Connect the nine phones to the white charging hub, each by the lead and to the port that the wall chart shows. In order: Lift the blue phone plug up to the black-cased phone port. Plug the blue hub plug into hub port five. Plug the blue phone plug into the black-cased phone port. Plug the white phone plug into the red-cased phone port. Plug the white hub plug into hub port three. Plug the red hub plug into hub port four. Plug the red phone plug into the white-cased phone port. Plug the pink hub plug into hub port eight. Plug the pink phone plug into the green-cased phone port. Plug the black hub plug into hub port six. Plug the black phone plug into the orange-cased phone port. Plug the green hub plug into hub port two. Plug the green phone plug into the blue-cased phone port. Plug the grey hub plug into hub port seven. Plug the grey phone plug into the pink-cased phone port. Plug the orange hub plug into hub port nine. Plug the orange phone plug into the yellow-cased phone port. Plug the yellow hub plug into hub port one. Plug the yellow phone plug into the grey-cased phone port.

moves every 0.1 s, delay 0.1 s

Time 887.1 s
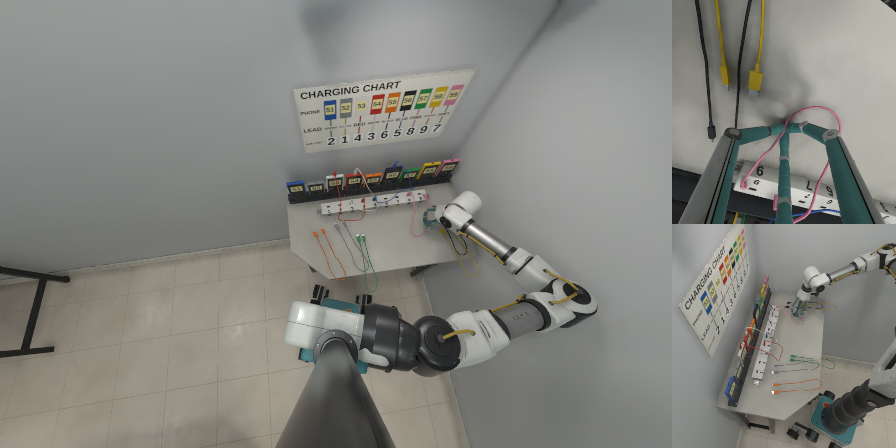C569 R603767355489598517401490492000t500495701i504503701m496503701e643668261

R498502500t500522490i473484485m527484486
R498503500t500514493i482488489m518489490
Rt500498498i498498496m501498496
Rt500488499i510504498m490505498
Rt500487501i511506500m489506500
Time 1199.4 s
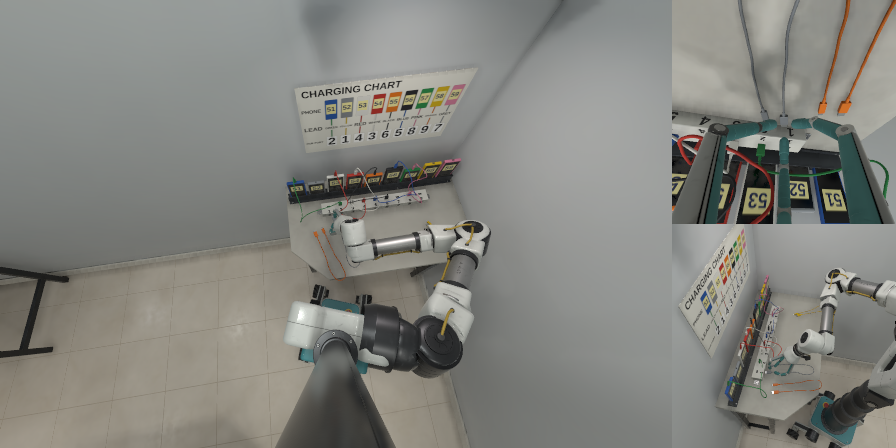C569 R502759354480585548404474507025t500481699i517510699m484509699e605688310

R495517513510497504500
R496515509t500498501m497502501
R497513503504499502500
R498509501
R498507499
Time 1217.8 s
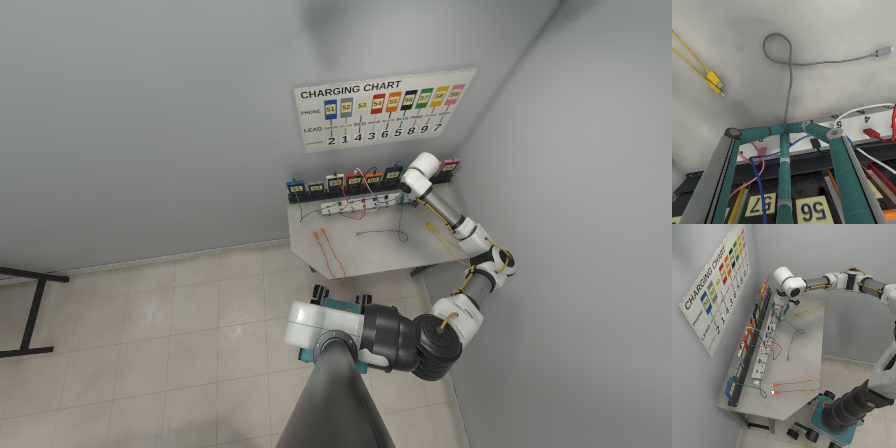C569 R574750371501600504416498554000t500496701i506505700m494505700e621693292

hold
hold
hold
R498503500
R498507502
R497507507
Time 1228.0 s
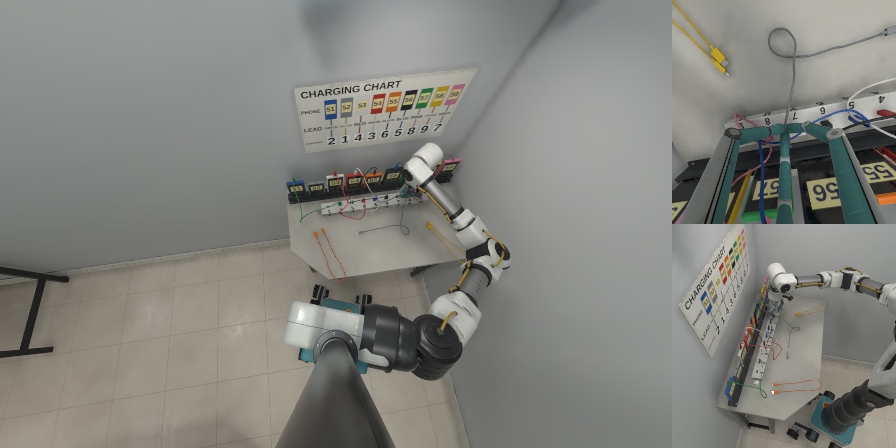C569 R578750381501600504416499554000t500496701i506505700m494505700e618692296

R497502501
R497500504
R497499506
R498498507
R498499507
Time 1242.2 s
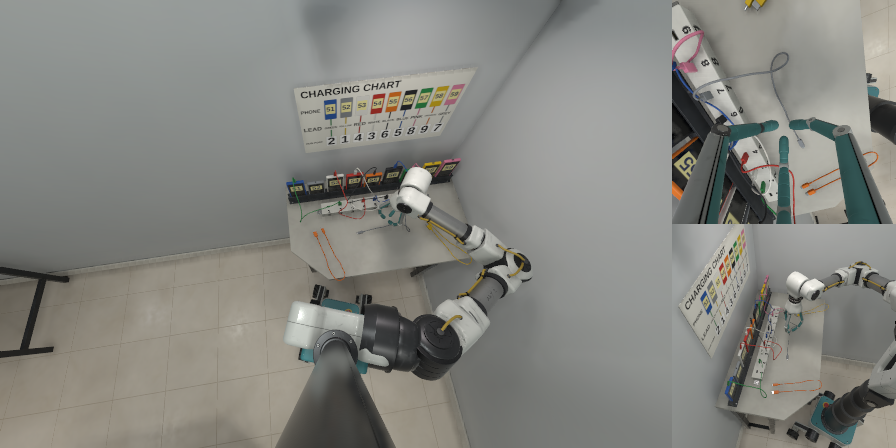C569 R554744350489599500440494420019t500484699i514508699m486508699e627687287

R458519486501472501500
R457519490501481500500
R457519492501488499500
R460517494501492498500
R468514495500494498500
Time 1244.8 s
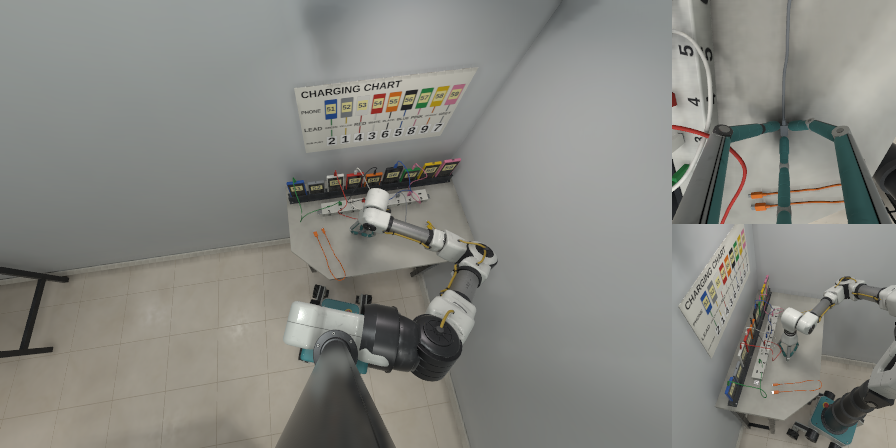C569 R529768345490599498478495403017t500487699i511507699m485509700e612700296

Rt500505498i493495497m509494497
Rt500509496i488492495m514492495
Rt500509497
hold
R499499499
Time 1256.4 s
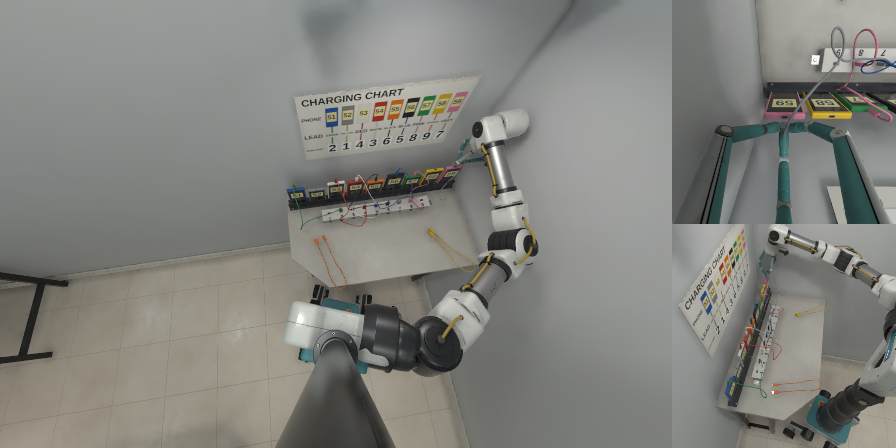C569 R628721406497597523407489535003t500489699i508507698m498501696e623671299

R495500503489494491500
R495500502489494492500
R495499501490495492500
R496500500493497495500i487483492
R497501500
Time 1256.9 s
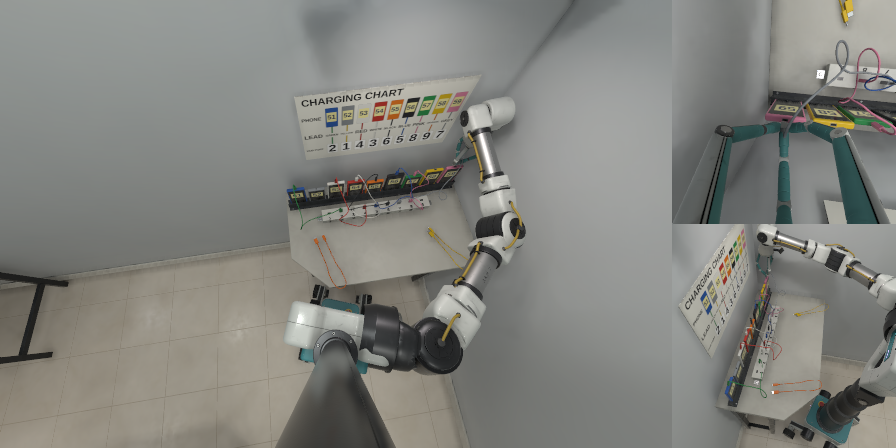C569 R628722406507599508404504527003t500489699i508507699m498501696e613667309

hold
R499500499500500499500
R499500499
hold
hold
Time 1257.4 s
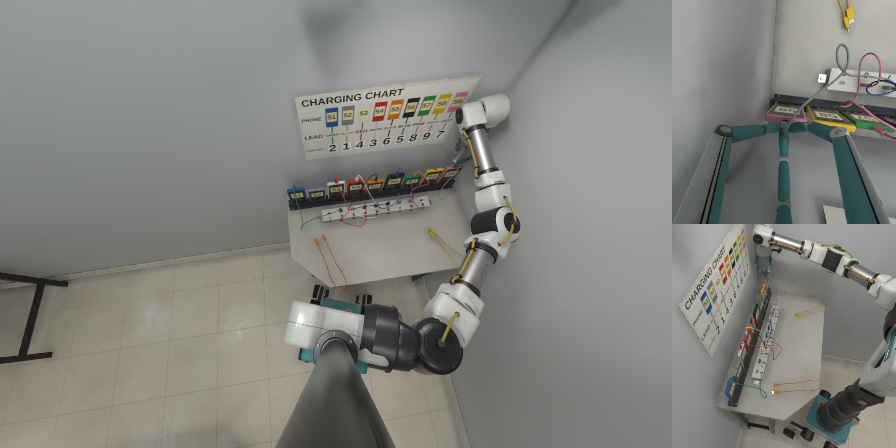C569 R628723406509599505404508526003t500489699i508506699m498501696e611666311

hold
R498499498i487482492m506497497
hold
R498500498
hold
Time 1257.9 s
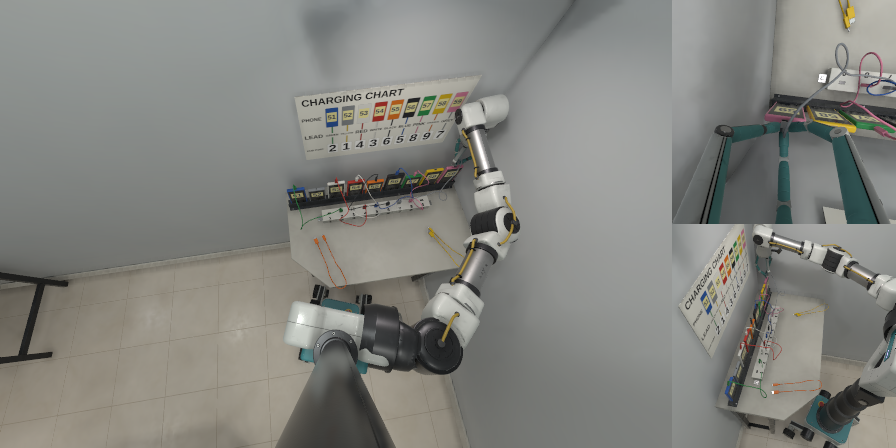C569 R628723406510599505404508526003t500489699i509506699m498501696e611666311

R498501499m505498498
hold
R498501499
hold
R498500499
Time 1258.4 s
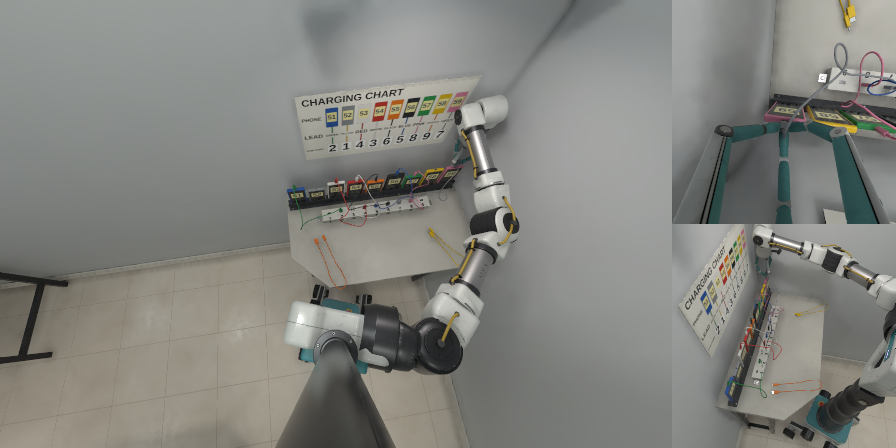C569 R628724406510599505404508526003t500489699i509506699m498501696e611667311

R498500499
hold
hold
R499500498i487482491m504498498
hold
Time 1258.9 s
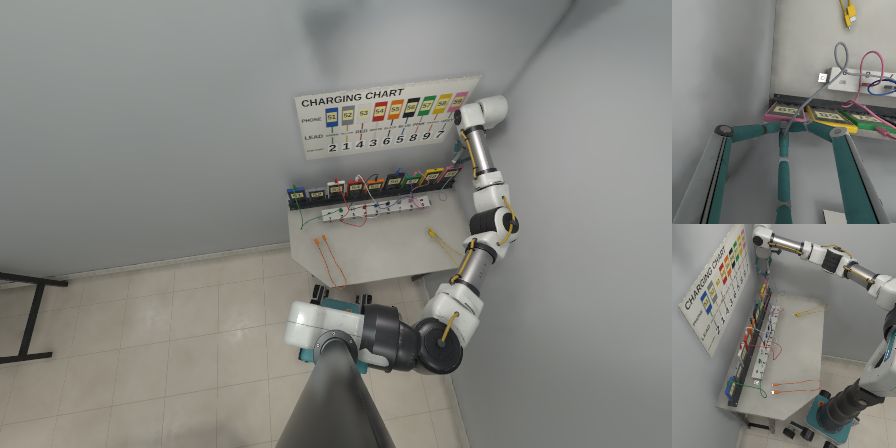C569 R628724406510599505404508526003t500489699i509506699m498501696e611667312

hold
hold
R498499499
R498498499
hold
Rt500514495i487482492m503498499
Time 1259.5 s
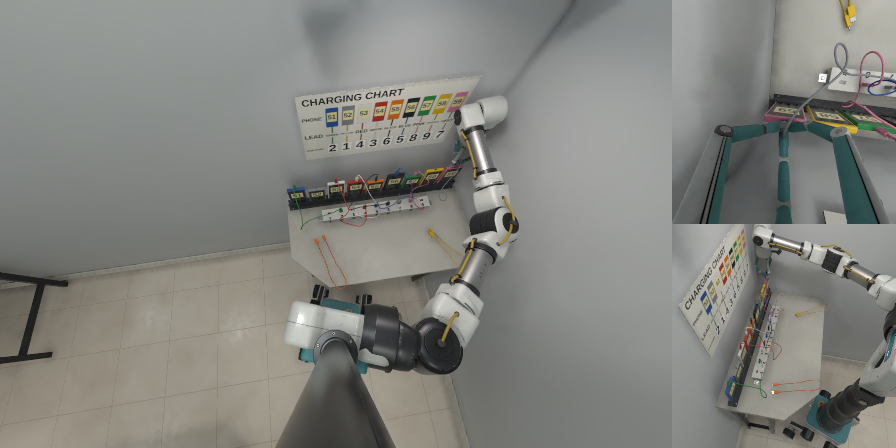C569 R628724406510599505404508526003t500489699i509506698m498501696e611667312

R497499498
hold
R498500498500500501500
R499500499500500502500
hold
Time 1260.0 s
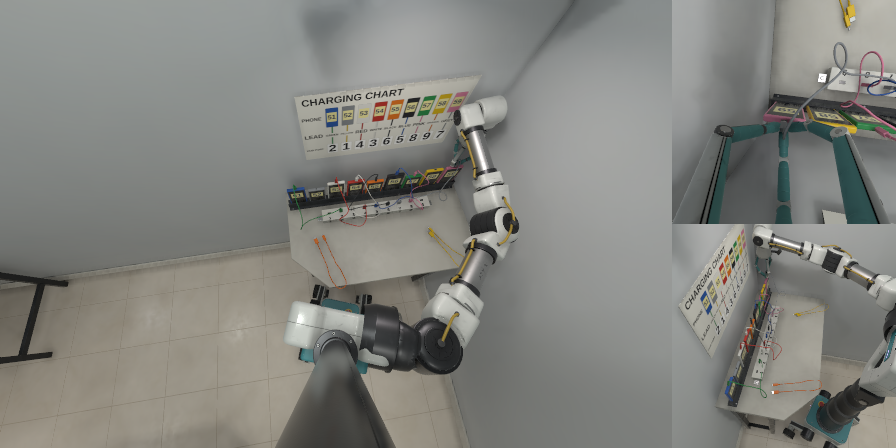C569 R627724406510599505404508526003t500489699i508506698m497501696e611667311

R499500499
hold
hold
hold
R499500498501500501500t500516494i486481491m505497498
R500499497503500503500i485480491m506497498
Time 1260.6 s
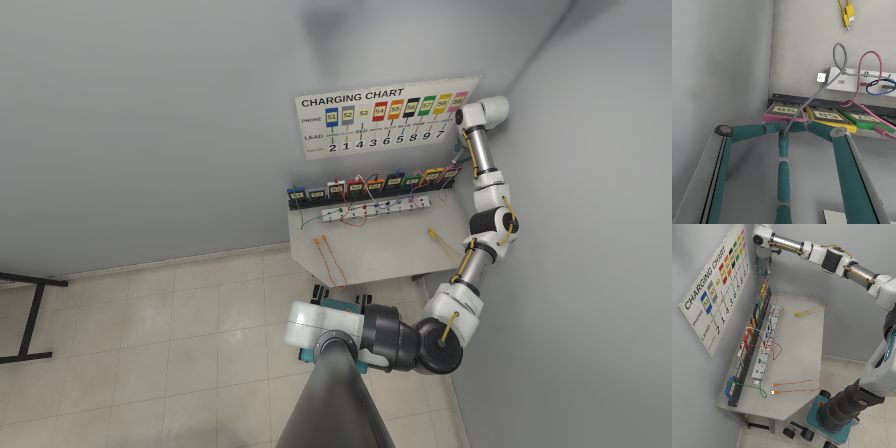C569 R627724406508600505404506526003t500489699i508506698m497501696e611667312

R501499497504500504500
R501500496504500505500
R500500497504499504500
R500500497503499504500
R500501498503500504500
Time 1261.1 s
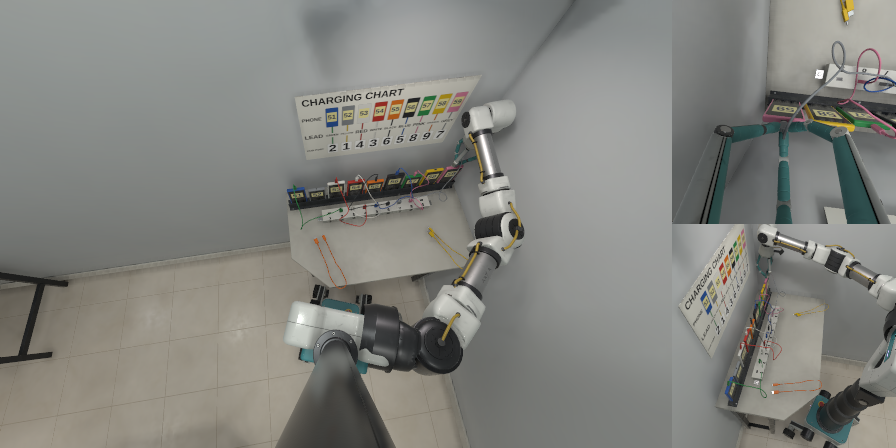C569 R628724406502599510403500526003t500489698i508506698m498501696e614668308

R500501498
R499501498501500502500
hold
hold
hold
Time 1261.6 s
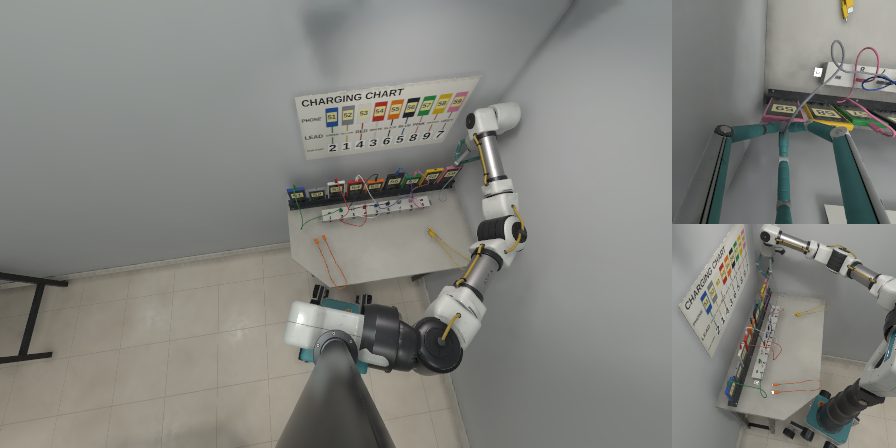C569 R628724406499599512403496525003t500489698i508506698m498501696e616669307

hold
R499501499t500520492i482477488m508495496
R499502499t500521492i481477488m509494496
Rt500520492i480476488
R498502500i481476488m509495496
R498503500
hold
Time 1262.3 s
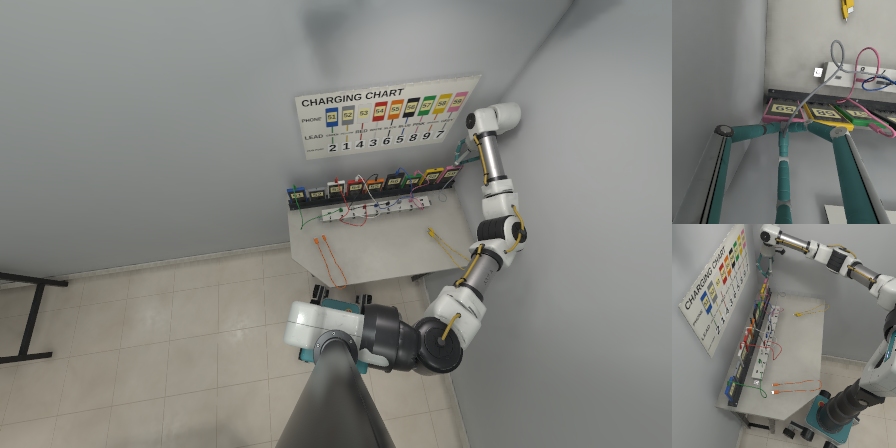C569 R628725406499599512403496525002t500489698i508506698m498500696e616669307

R499504499
hold
R498504499
R498504499
Rm508495496
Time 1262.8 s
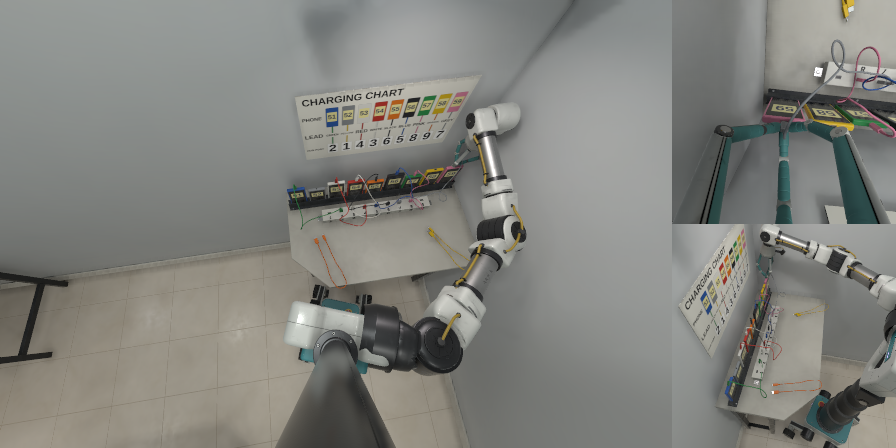C569 R628725407499599512403496525002t500489698i509506698m498501696e616669307

R499504499
hold
Rm507496497
hold
hold
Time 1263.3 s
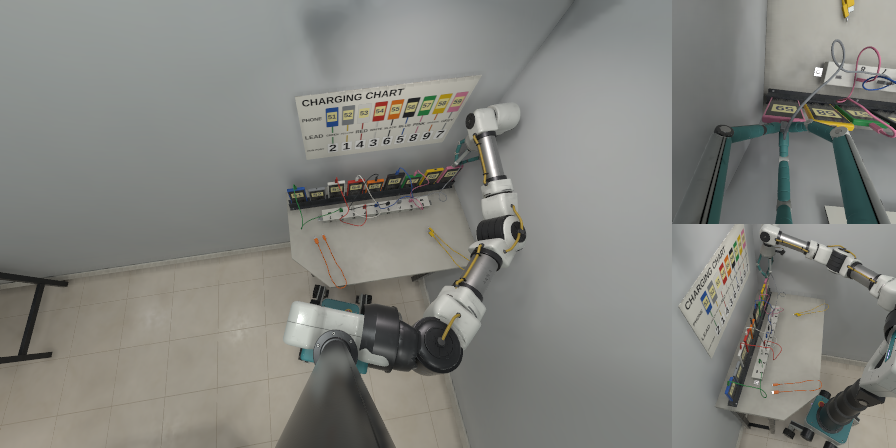C569 R628725407499599512403496525002t500489698i509506698m498501695e616669307

R499504499t501523490i476473484m511494495
R499505499m512493495
Rt501524490
Rm511493495
R499505499
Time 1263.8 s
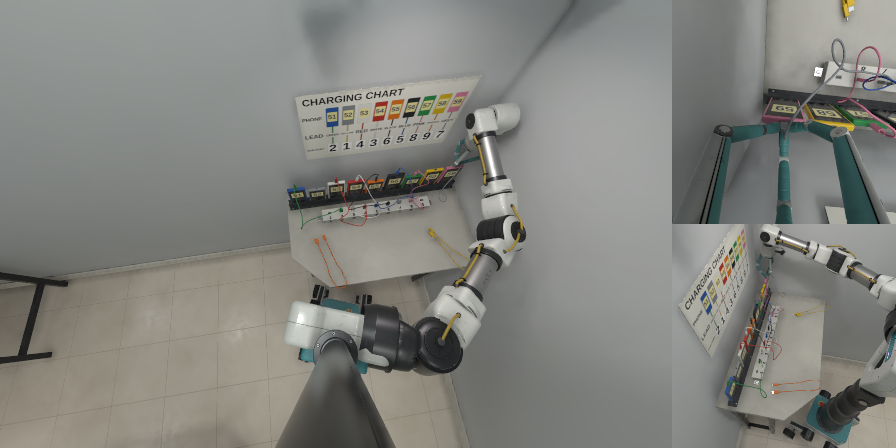C569 R628725407499599512403496525002t500490698i508506698m499501695e616669307

R499505499
R499506499
hold
R499506499
hold
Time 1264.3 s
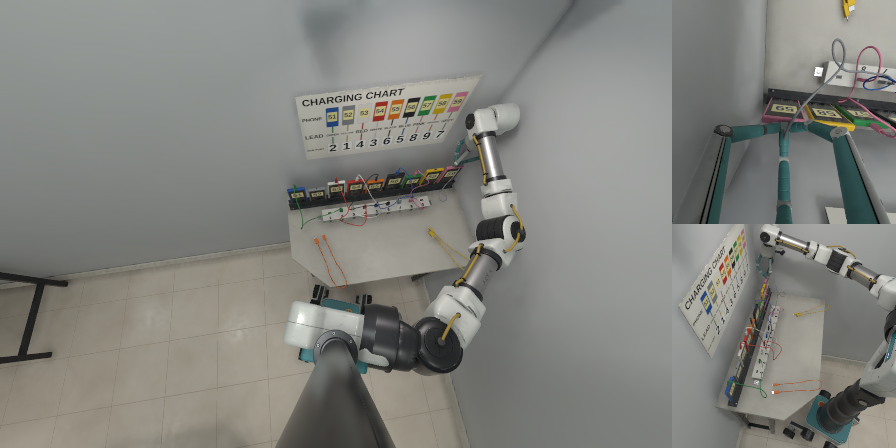C569 R628725407499599513403496525002t500490697i508506698m499501695e616669308

R499507499
hold
Rt501523491i476472484m510494496
hold
hold
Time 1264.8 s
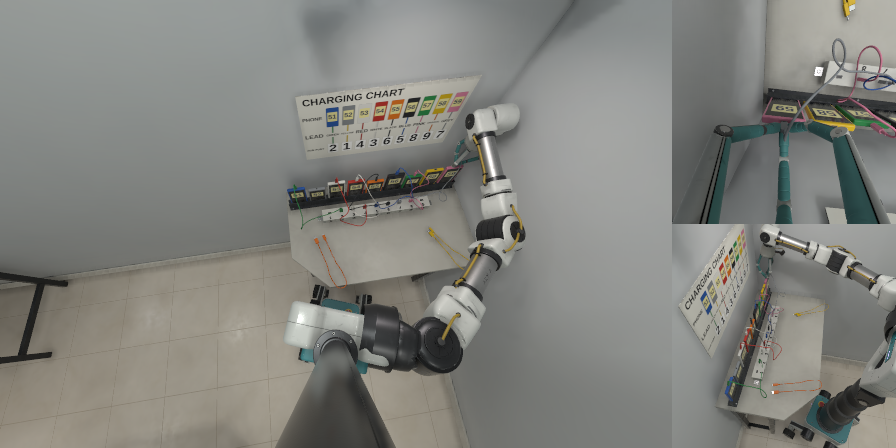C569 R629725407499599513403496525002t500490698i508506698m498501696e616669308

hold
hold
R500506498t501526489i473470481m514492493
Rt501527489i472469480m515491493
R501506498t501527489
Rt501527489
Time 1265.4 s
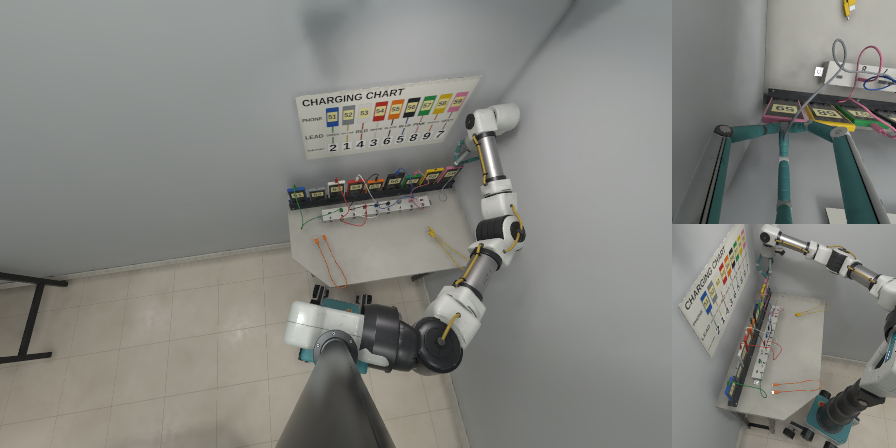C569 R629726407499599513403496525002t500490698i508506698m499501696e616669308

R500507498
hold
R500507498
hold
R500508498
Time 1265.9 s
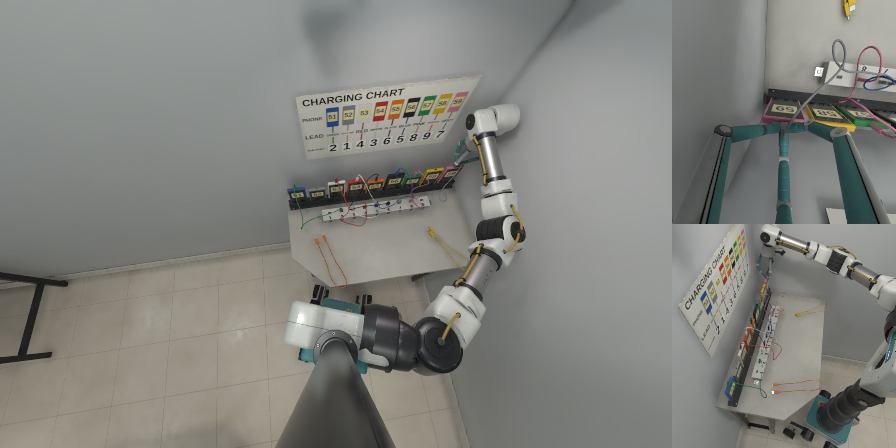C569 R629726407499599513403496525001t500490698i508506698m499500696e616669308

Ri473468480m514492493
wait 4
Rt501527489m513493494
hold
hold
R500503498t501542478i458460466m527485484
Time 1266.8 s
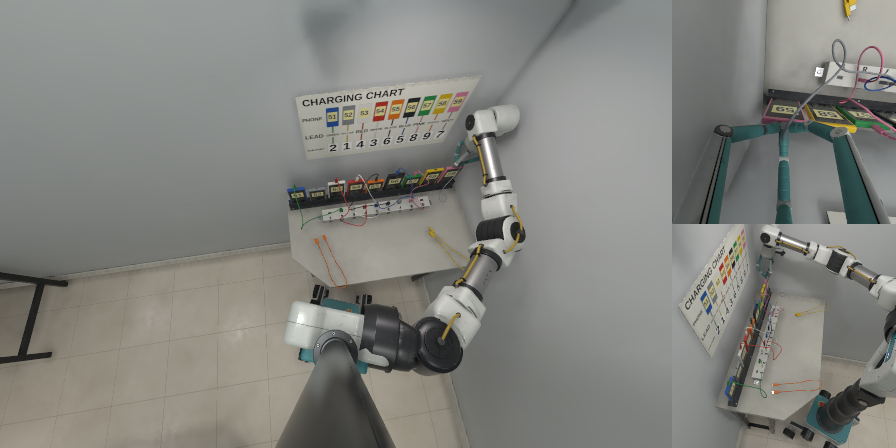C569 R629726407499599513403496525002t500490698i508506698m499500696e617670307

R499501498t501545475i455459461m531483480
R499499498t501545475i454458461m532482480e501496500
R499498499t501532485i461471474m524486486
Rt500511496i487487494m508495496
Rt500499500i501499500m499500500
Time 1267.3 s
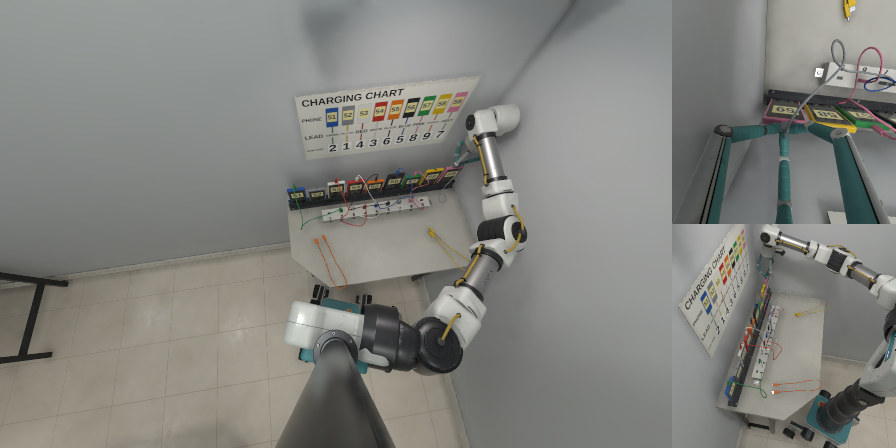C569 R629726406499599512403496525000t500493696i501507696m501499694e616669306

Rt500491502i512502503m487508504
Rt500491502i513502502m484510504
R498498498i510501502m487508504
Rt500497501m494504502
Rm497502501
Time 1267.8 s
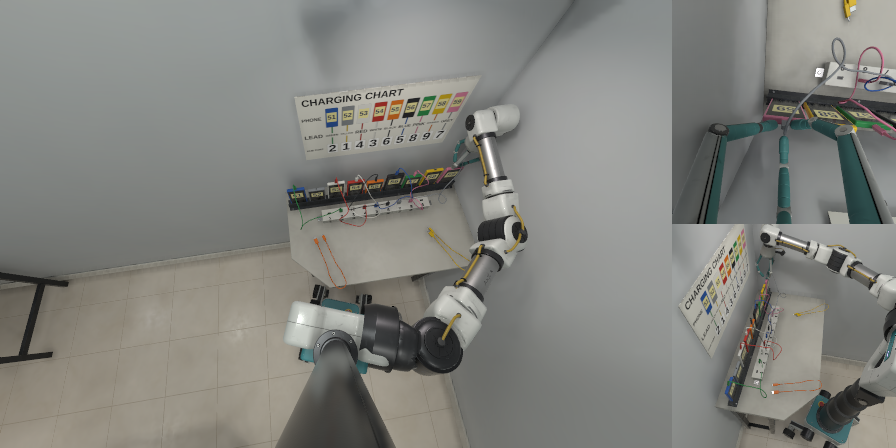C569 R628726406499599512403496525024t500481699i517509700m485509699e616669306

R498498499
R498495499
R498492499
R498487498t500499500
R498485498
R498482499
